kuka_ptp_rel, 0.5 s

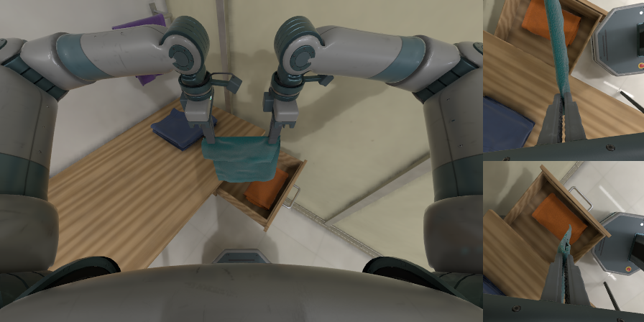R joints 94 31 -80 125 95 -98 4, 482 -97 1106, 9 0 -100, -100 -1 -9, 6. L joints 95 31 -81 125 95 -97 5, 482 97 1106, 9 0 -100, -100 0 -9, 5. Torso joints 766. Base. Head 0 54. Camera 129 0 1481, 58 0 -82, 0 -100 0

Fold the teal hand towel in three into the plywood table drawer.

R: PTP_REL {A1 -1.55, A2 4.88, A3 0.83, A4 -4.11, A5 -0.73, A6 0.00, A7 -21.24}
R: GRIP(4.2)
L: PTP_REL {A1 0.49, A2 -6.80, A3 -1.14, A4 -2.48, A5 0.50, A6 0.10, A7 16.53}
L: GRIP(4.3)
